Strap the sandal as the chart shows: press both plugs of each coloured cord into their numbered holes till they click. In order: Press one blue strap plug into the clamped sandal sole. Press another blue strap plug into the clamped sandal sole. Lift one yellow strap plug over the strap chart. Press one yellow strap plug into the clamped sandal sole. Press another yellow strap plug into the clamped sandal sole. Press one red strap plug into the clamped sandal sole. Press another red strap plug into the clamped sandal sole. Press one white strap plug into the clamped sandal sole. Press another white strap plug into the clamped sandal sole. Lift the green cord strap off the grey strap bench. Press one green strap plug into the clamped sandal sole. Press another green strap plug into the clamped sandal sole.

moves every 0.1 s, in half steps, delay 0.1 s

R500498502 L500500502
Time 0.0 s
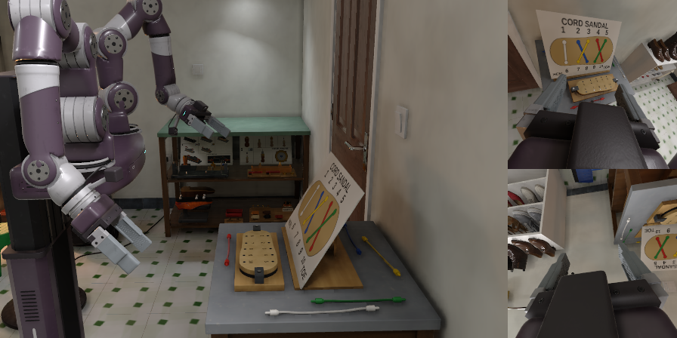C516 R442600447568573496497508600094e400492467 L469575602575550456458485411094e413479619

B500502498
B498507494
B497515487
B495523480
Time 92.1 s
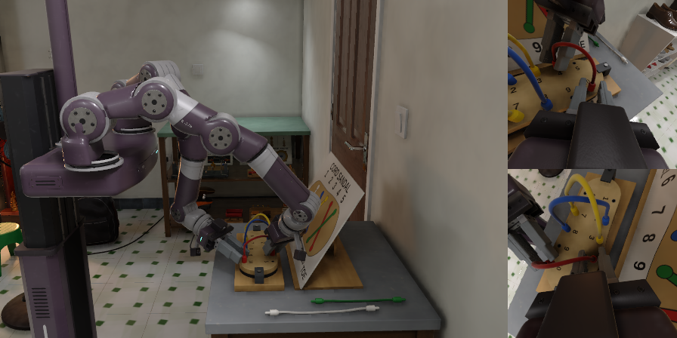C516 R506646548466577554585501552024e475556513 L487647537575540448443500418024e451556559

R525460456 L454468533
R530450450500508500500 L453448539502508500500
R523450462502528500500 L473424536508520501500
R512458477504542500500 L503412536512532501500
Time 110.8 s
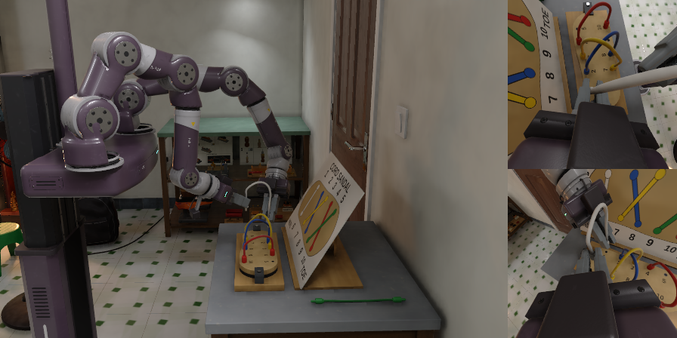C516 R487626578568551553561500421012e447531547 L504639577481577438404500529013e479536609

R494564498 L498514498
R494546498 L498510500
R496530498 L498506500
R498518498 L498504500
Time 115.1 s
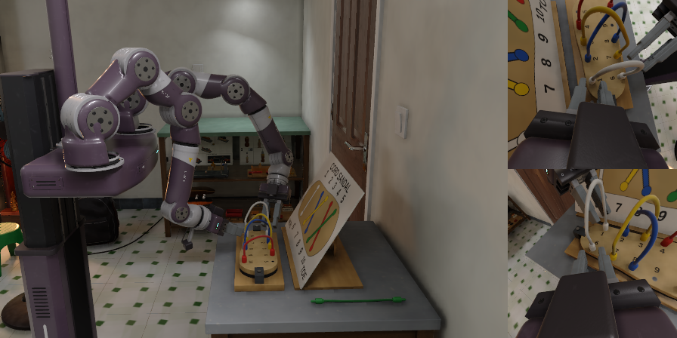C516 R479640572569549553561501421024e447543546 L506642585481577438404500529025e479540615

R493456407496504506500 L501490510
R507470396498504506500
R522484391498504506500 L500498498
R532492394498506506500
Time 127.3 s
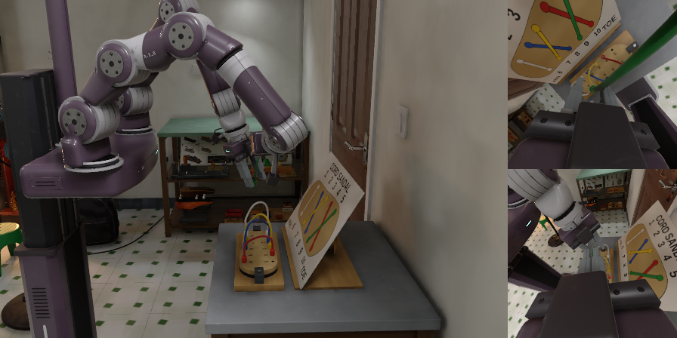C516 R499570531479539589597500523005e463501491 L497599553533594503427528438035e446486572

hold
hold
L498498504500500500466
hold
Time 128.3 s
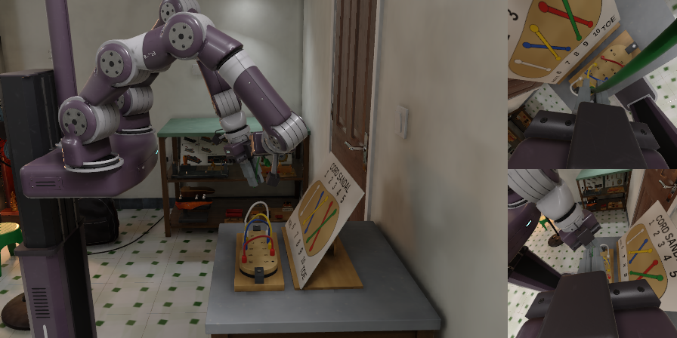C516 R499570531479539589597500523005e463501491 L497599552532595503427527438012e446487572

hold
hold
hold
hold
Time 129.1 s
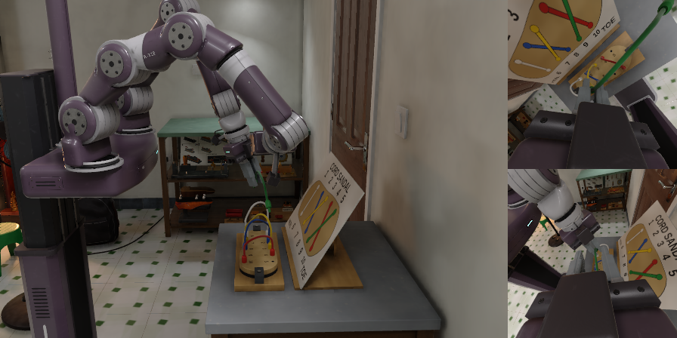C516 R500569529479539590597501523034e463501491 L497599552534594502427527437012e446486572

R510482451492498493500 L492496497483500491500
R511490457485496489500 L486494495476500492500
R508504474479494484500 L480494493470502496500
R507516490477494480500 L474498494468504504500
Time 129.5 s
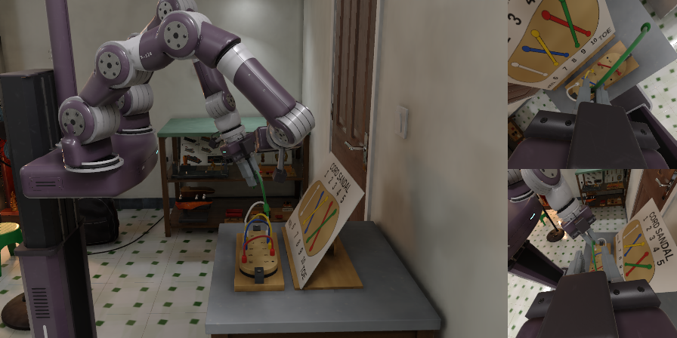C516 R502566519480545587597498524034e462501487 L496599551540591491429524434012e443486576

R506530500474492478500e497490508 L468500496469504514500e468524548
R510538503472492478500e495490520 L469498492472504524500e492512533
R512546505472492478500 L471498488482504533500
R514550507472494476500 L475496488489504537500
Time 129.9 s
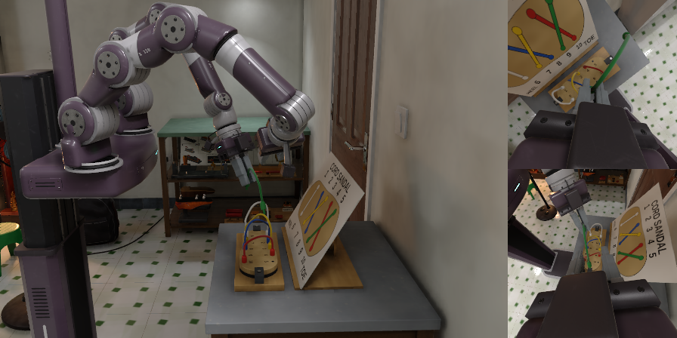C516 R504572518483562577595488530034e460498489 L491598549533590470426504432012e436490585

R511556511472494476500 L479498490497502536500
R509556513472492478500 L480500495504500530500
R507552515472492478500 L484498497508498523500
R507550515472494476500 L490498499509498519500
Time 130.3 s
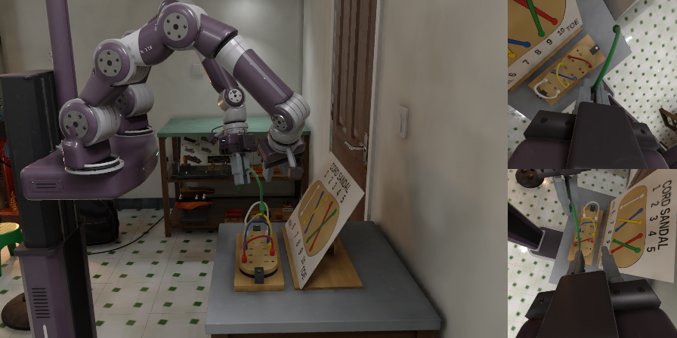C516 R507584520491577563590479539034e460497495 L487598546510594467427484433012e444487583

R505546514472494476500 L494500502507498513500
R505540512472494478500 L496500502506498506500
R503530508473494480500 L496498502502500502500
R502520506479494482500
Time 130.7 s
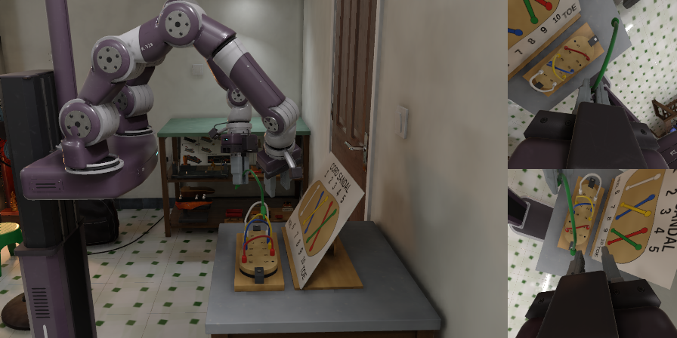C516 R509594522502589546584473548034e459495501 L486598546501596472430481431012e446487581

R500510504485496487500
R500506504489498491500 L498498500500500500500
hold
hold
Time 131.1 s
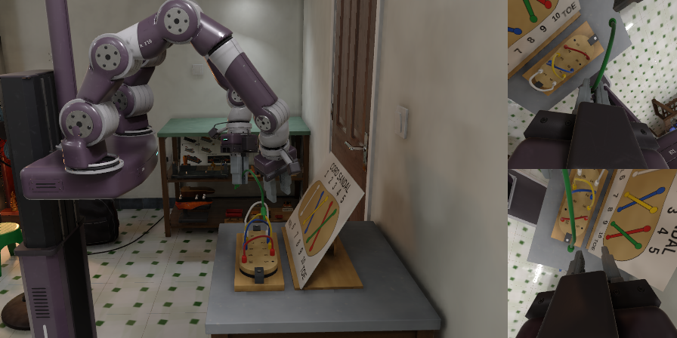C516 R510597523510593536579471554034e457494505 L485597546501596472430481432012e446487581

hold
hold
hold
hold
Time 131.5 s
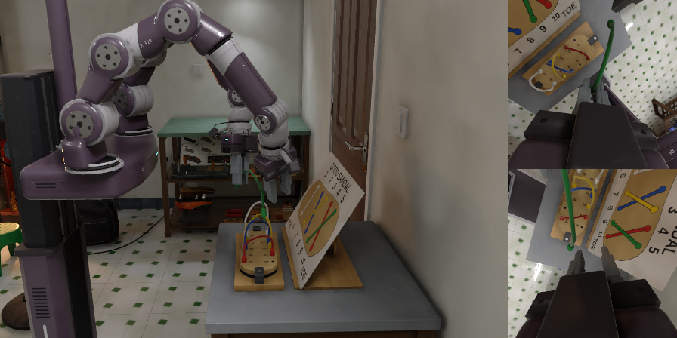C516 R510597523510593535579471554034e457494505 L486598546501596472430481432012e446487581

hold
hold
hold
hold
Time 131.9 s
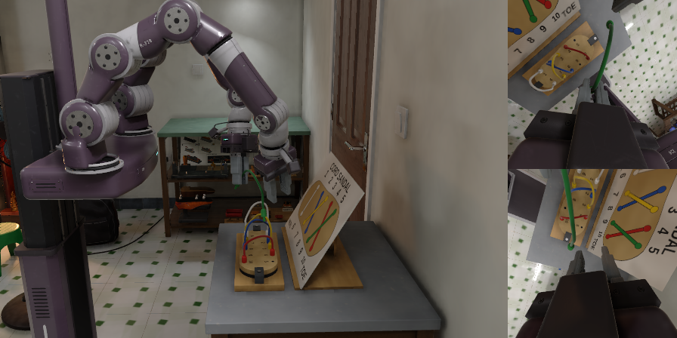C516 R510597523510593535579471554034e457494505 L485597546501596472430481432012e446487581

hold
hold
hold
hold
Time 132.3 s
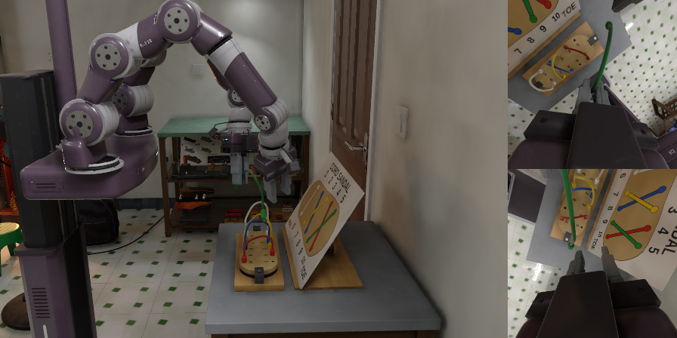C516 R510597523510593535579471554034e457494505 L485597546501596472430481432012e446487581

hold
hold
hold
hold
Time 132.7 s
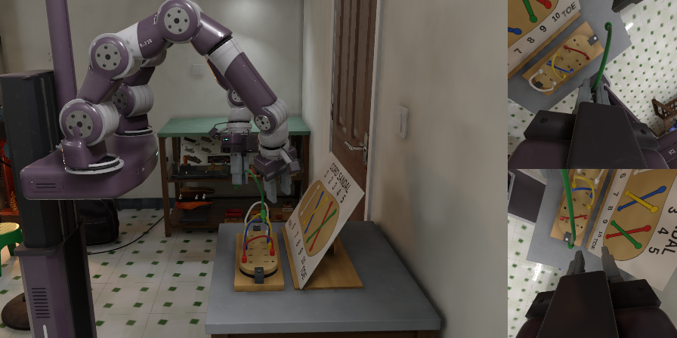C516 R510597523510593535579471554034e457494505 L485597546501596472430481432012e446487581

hold
hold
hold
hold
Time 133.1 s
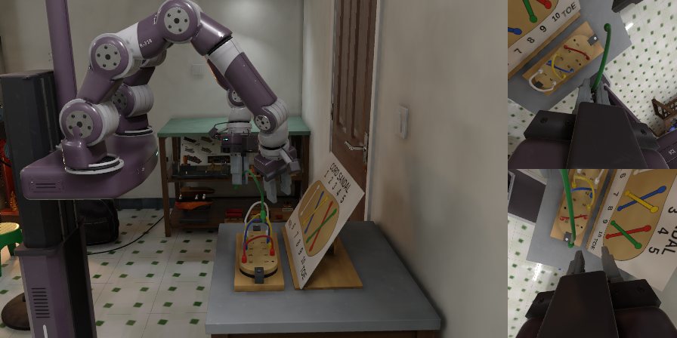C516 R510597523510593535579471554034e457494505 L485597546501596472430481432012e446487581

hold
hold
hold
hold
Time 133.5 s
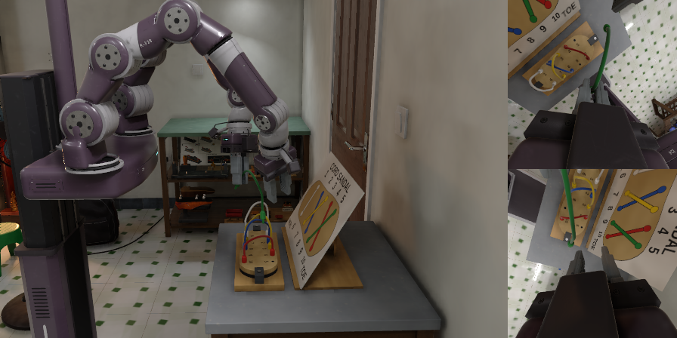C516 R510597523510593535579471554034e457494505 L485597546501596472430481432012e446487581

hold
hold
hold
hold
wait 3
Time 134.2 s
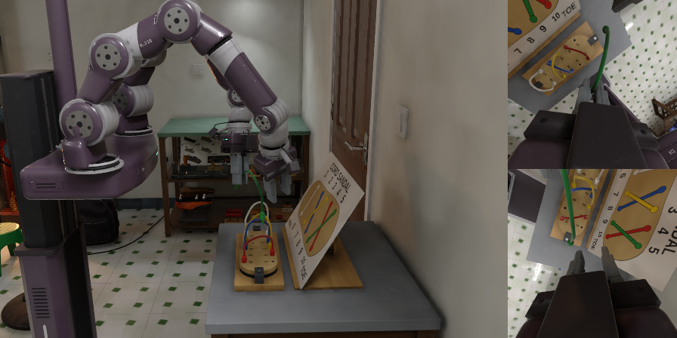C516 R510597523510593535579471554034e457494505 L485597546501596472430481432012e446487581

R490500499500502500500
R482502499500506502500
R472502500502522506500
R466504500503540512500
R464508499505558518500 L498498502
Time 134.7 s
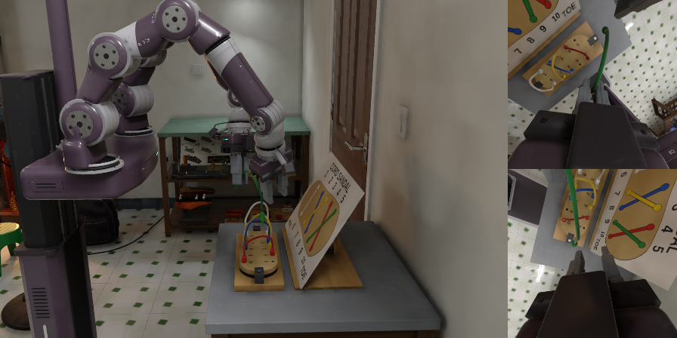C516 R507598523511593535583472548034e455493505 L486598546501596472430481432012e446487581

R466510500505568520500
R472514502504570522500
R478518504505566520500
R487532509503542512500
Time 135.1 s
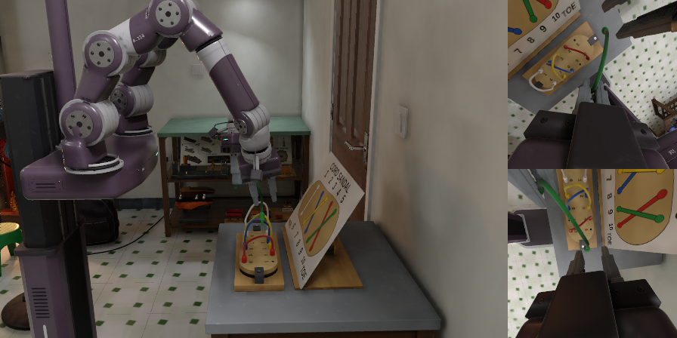C516 R500600523513594533599484505034e453490505 L485597546501596472430481432012e446487581

R493542514
R499538514
R499530512500500500500
R501518508500500500500
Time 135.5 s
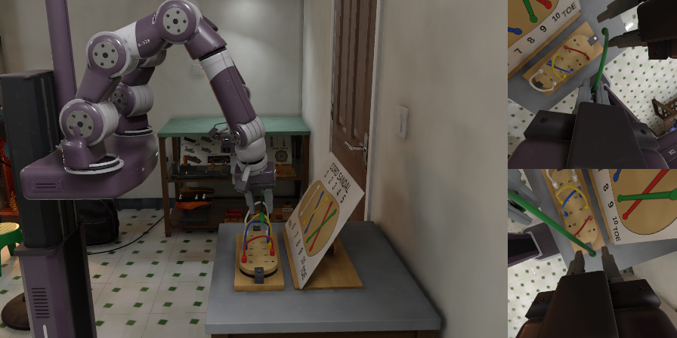C516 R499608525514594532599490486034e456495507 L486598546501596472430481432012e446487581

R500510506
hold
hold
hold
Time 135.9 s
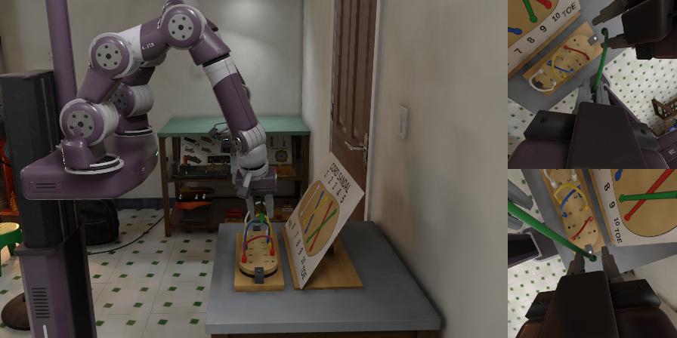C516 R500611526514594532599490486034e458497507 L486598546501596472430481432012e446487581

R498500504502500500500
R498504506504500502500
R498504506
hold
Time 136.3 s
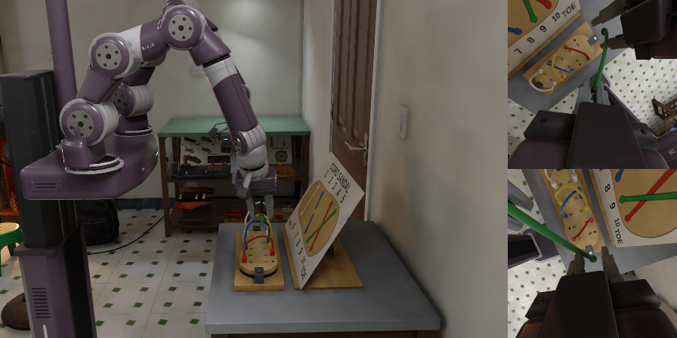C516 R500611526513594533599491486034e458497507 L486597546501596472430481432012e446487581

hold
hold
R498498502500500500466
hold
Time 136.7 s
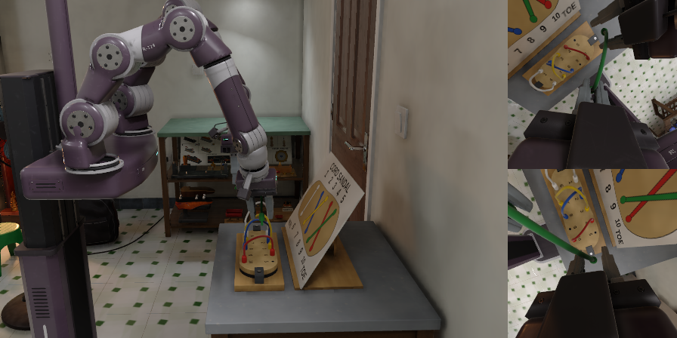C516 R500612527513593533599491486034e459498507 L486597546501596472430481432012e446487581

R498498500
hold
hold
hold
R500500506 L502506500500496496500
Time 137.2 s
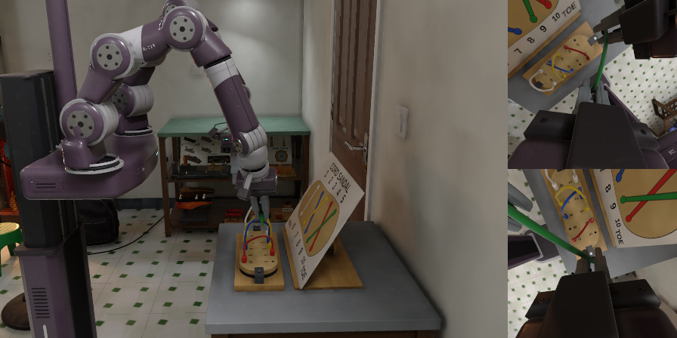C516 R500612527513593533599491486012e459498507 L486598546501596472430481432012e446487581

R503504512502500500500 L504514498498492494500
R509510521506496500500 L504522498497482486500
R512514527512490503500 L506526498495474480500
R514520529518486503500 L506532500496468474500
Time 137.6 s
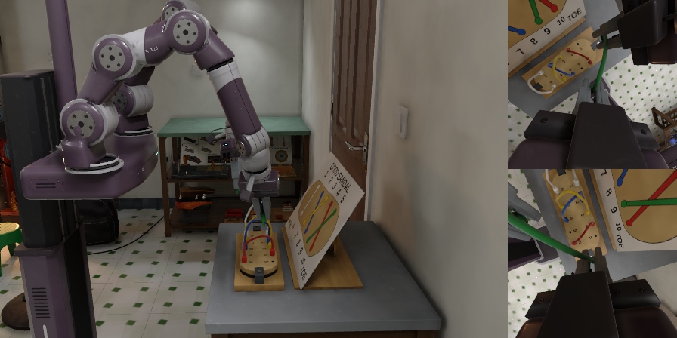C516 R501613530511593536599493488012e460499508 L487601545510595471435484426012e446488580

R512526527522484504500 L504538502498466472500
R510532523522484504500 L502542504500466472500
R509534521522482504500 L500544502498468474500
R507538519522482504500 L500550502498468474500
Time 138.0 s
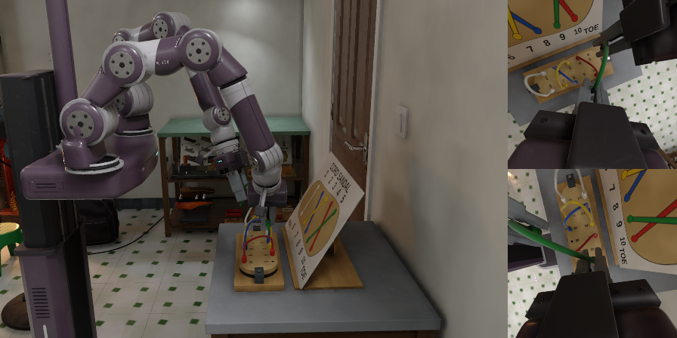C516 R504619535502587549600498499012e467509507 L488610546534591476452494412012e439496579

R505546516522484504500 L500556504498466474500
R505552514520486503500e519548491 L502564502496468474500e475580484
R505558510516490501500e520540495 L502574498496470476500e505572462
R504558506512492501500e521536493 L500580494495478480500e517572453
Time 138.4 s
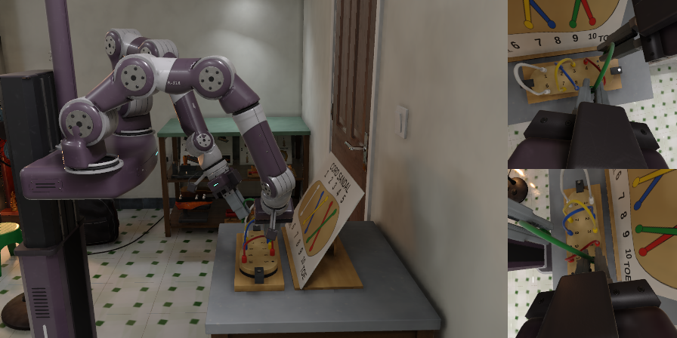C516 R505629538493579560599500511012e473523504 L489623546554583485473500404012e429514580

R502550504e519534493 L498580496497488488500e521570461
R500536502e512524499 L496570498e524558472
R498526502 L496554500e522544477
R498518502e504516498 L496536502e517530485
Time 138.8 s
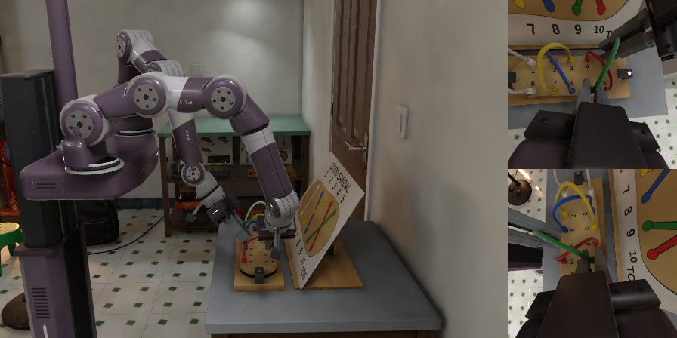C516 R506639539491577564599500513012e479534503 L489640546561579489482501402012e434530570

R498512502 L498522502e513518489
R498506502 L498512500e511510493
hold
hold
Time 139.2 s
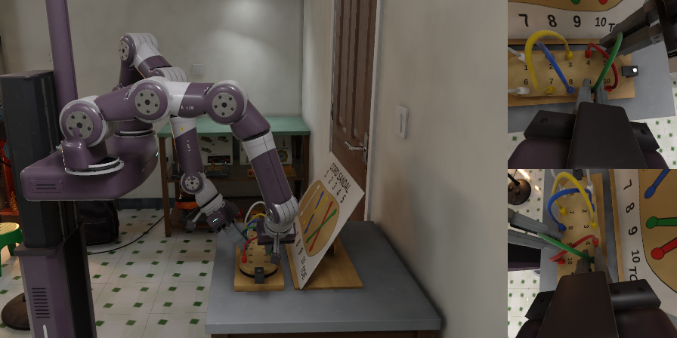C516 R506642539491577564599500513012e480536503 L489643546561579489481500402012e436532569

hold
hold
R502498502 L500498502498500502500
R504500504 L500500504
R502502504
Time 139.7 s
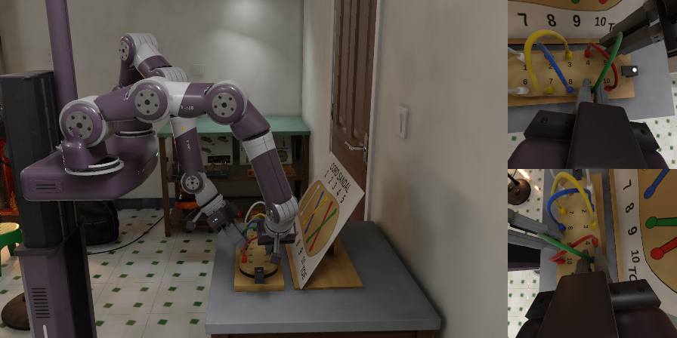C516 R506641539491577564599500513012e480536503 L489643546560579488481499402012e436532569

R500504502 L498502502
R498506500 L496506500
R498510500 L496512502
R498514502 L498514502
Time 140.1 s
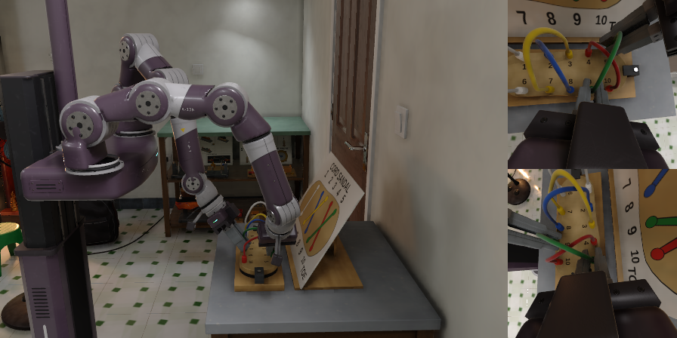C516 R506643539491577564599500513012e480537503 L489644546560579488481499402012e436533569

R498516502 L500514502
R498518502 L498520502
R498522502 L498522502
R498520502498500500500 L498520502
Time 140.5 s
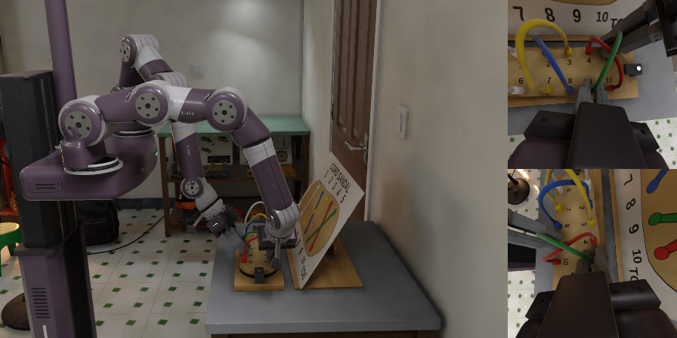C516 R506645539492577564599500513012e480540503 L489647546561578488481499402012e437536569

R498514502 L498514502500500504500
R498504502 L498506502
R498500502 L498500502
hold
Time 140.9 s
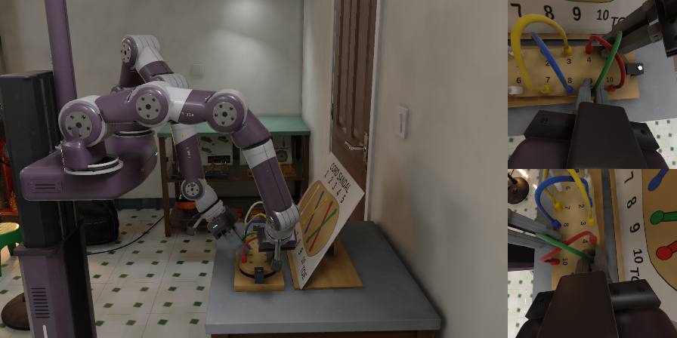C516 R506646539491577563599500513012e480541503 L489648546560579488481499402012e437537569

hold
R498498502500500500512 L498500502500500500512
hold
hold
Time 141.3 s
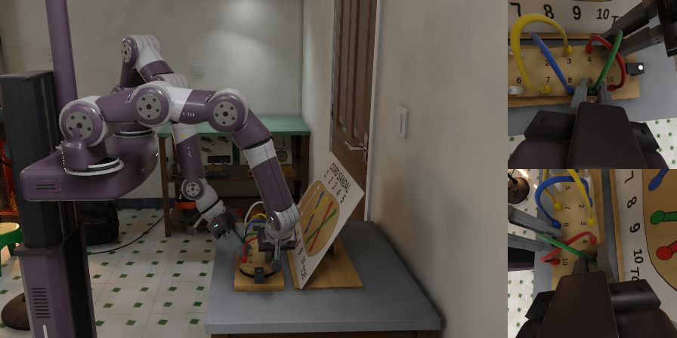C516 R506646539491577563599500513024e480541503 L489648546560579488481499402024e437537569

R498498500
hold
L498498500
hold
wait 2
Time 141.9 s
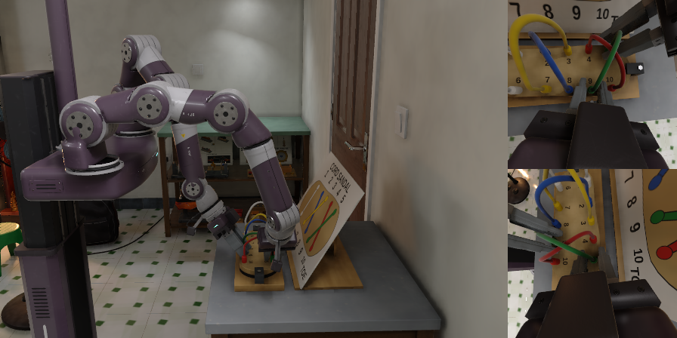C516 R506646539491577563599500513024e480541503 L489648546560579488481499402024e437537569

R499492492 L490492503
R500482478e496496494 L475482506e494478496
R503466456 L455466511
R504454440498504500500 L443452518
R500456440496522502500 L449440538502496506500
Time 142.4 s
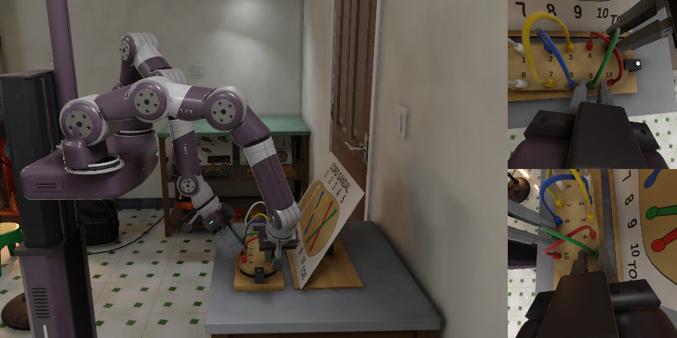C516 R507643534491577563599500513024e479538500 L485644547560579488481499402024e435532568

R492466449494542506500 L466432560501490512500
R485472457493554508500 L486430577503488512500
R479472458491556507500 L500430586503490510500
R473472456491558507500 L508430589503490510500
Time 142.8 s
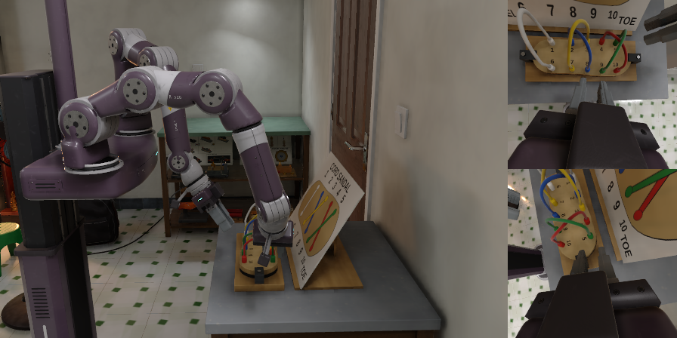C516 R506635523505579561599503487024e475528492 L477631557556583491486498401024e429517576

R467470454491558507500 L510430589503490508500
R463470451491558507500 L512430589503492508500
R464470449491556507500e471448484 L512432589503492508500e494462534
R462472449491556507500 L514432591503492508500
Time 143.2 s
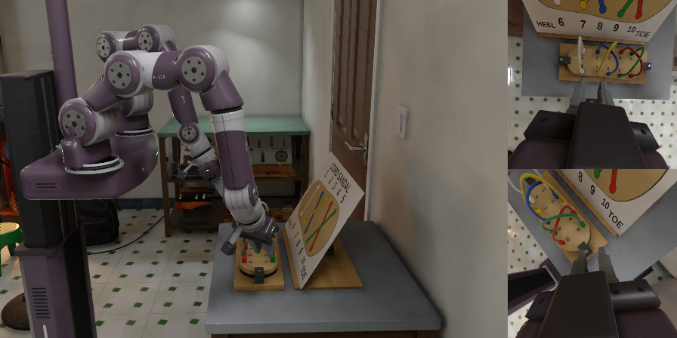C516 R499629511528583548582506443024e467513487 L479615577550587495492499400024e425500593

R461474451491556507500 L522426588502492506500
R463472455491556507500 L524424588502492504500e493436538
R465476459491556507500 L522428586502492504500
R474482470494544506500 L519440574504492502500
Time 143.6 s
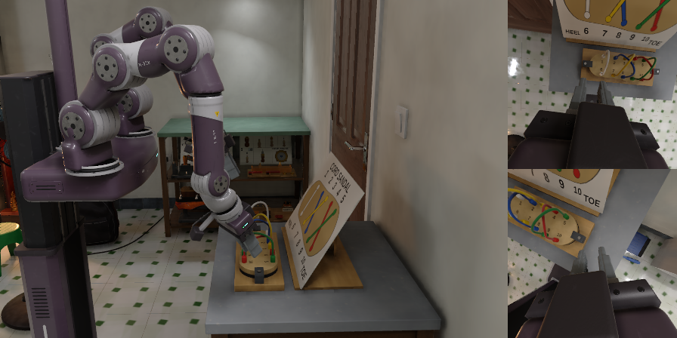C516 R493624502538587532557506418024e461506486 L481603593544590497496499400024e423490600

R483490481496532504500 L516454555504494500500
R489490485496526504500 L511468545
R489492487496524504500 L509474543e495486514
R489490487496528504500 L507468549500498502500
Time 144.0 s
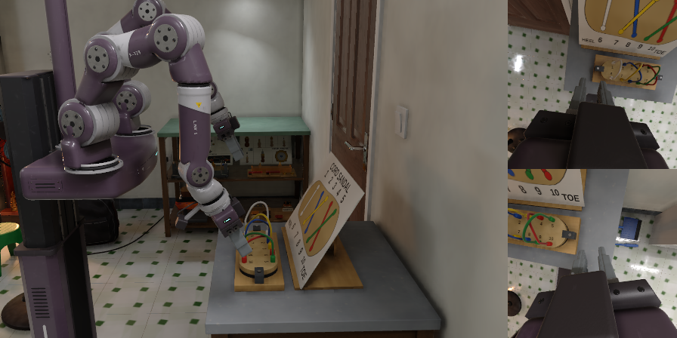C516 R488621497542589518532504405024e457502488 L484593604543590500499500400024e420484604

R487490485494538504500e482488527 L508458559
R487490487494538504500 L510458561
R488494493496528504500 L507468547
R494496496498518502500 L504480528
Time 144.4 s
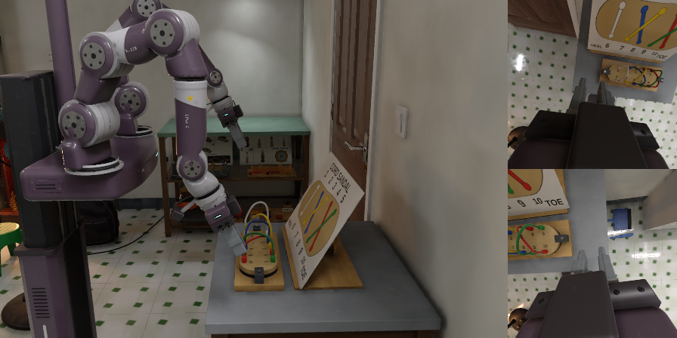C516 R486620494543590505509501400024e454500493 L486586615542591499500499400024e417481606

L501492512
hold
R498498500
hold
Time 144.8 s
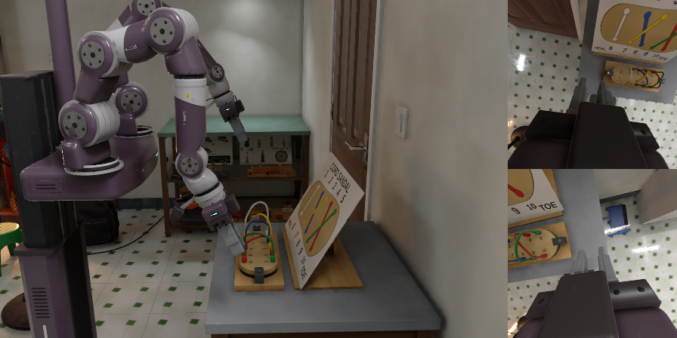C516 R486620494542591501501501400024e454499495 L487583619542591500500500400024e417480607

hold
hold
L500498498
hold
hold
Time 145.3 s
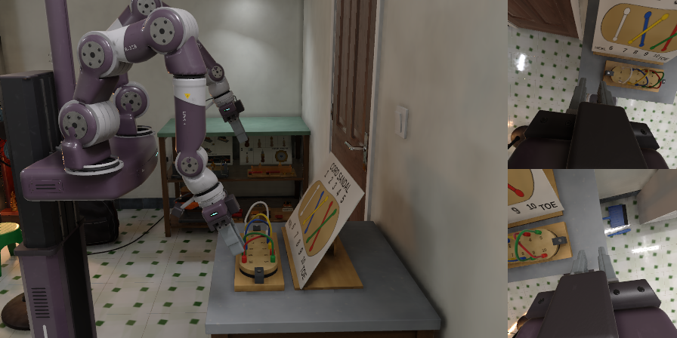C516 R486619494542591501501501400024e453499495 L487583618542591500500500400024e417480607

hold
hold
hold
hold
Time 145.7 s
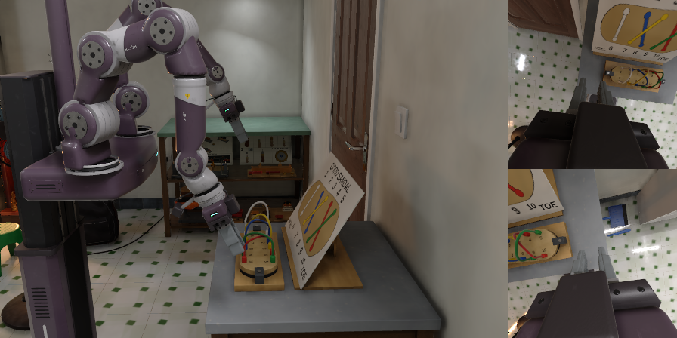C516 R486619494542591501501501400024e453499495 L487583618542591500500500400024e417480607

hold
hold
hold
hold
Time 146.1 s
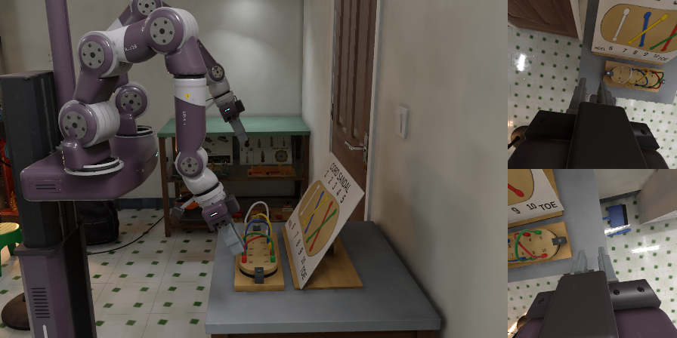C516 R486619494542591501501501400024e453499495 L487583618542591500500500400024e417480607

done
